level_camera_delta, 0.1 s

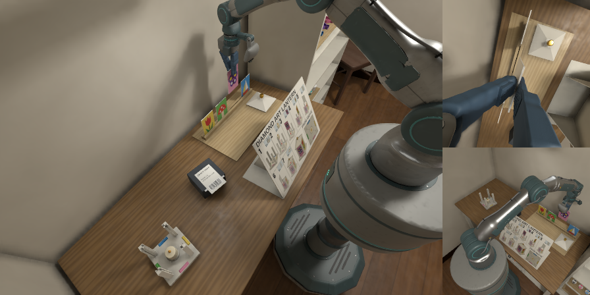R 3 576 864, -1 100 0, 80 1 -60, 2. Base. Camera 823, -7 80 59, 100 9 0

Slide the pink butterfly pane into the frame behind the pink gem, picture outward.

R489466460499501499498 B500500500
